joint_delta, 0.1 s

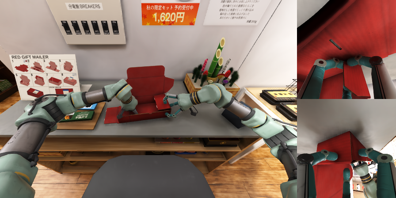R joints 57 49 -55 111 -112 67 87, 518 -107 68, 28 71 -64, -66 63 41, 52, tips 0 -32 133, 36 21 144, -25 15 132. L joints 76 30 -81 105 -150 102 136, 551 97 2, 34 -8 -94, -5 99 -10, 3, tips 0 11 130, 1 -8 131, -10 -4 133. Torso joints 256. Base. Head 0 42. Camera 106 -1 498, 74 0 -67, 0 -100 0

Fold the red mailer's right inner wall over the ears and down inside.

R536480472475487554526499t500500501i499500500m499500500 L484497495494495487501497t500494499i499508495m510504494 B500500500
